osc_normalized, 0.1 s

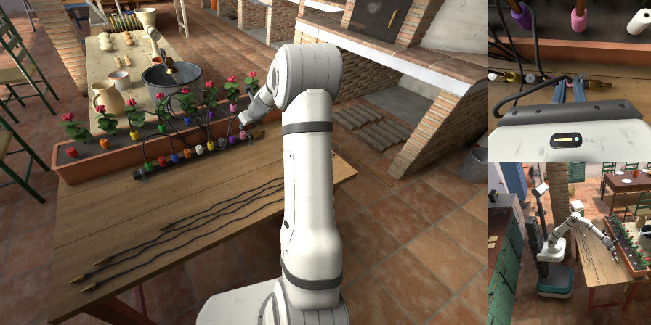R 738 -45 902, 54 22 -81, 39 -92 1, 13. Base. Camera 3 131 1446, 68 -16 -71, -23 -97 0

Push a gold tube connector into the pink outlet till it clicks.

[0.007, 0.004, -0.008, 0.000, 0.000, 0.000, 1.00, 0.000, 0.000, 0.000]
